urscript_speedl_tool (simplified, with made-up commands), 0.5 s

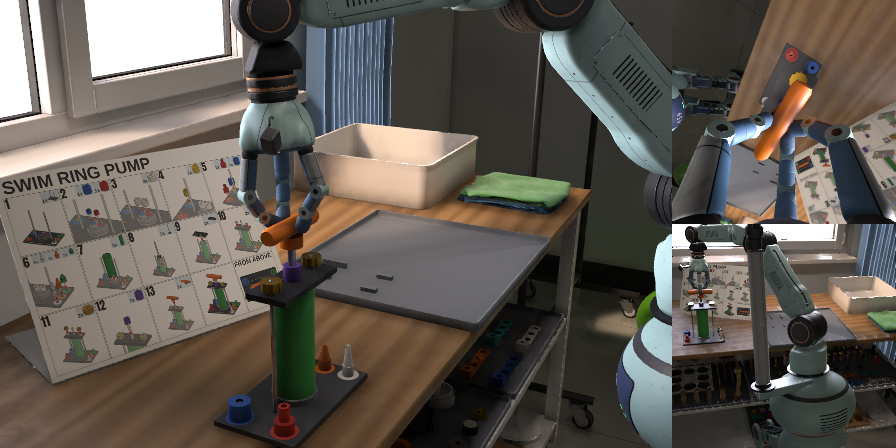R -62 310 924, 8 100 -5, -86 10 49, 14, tips 0 -23 147, 8 9 142, -7 9 143. Base. Camera 565, 0 32 95, 100 0 0

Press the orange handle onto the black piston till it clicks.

speedl(in_tool([0.000, 0.003, 0.028, 0.00, 0.00, 0.00]), a=5)
rq_move(255)
set_thumb([0.000, 0.020, -0.013])
set_index([-0.018, -0.011, -0.015])
set_middle([0.017, -0.010, -0.017])
set_base([0.000, 0.000, 0.000])
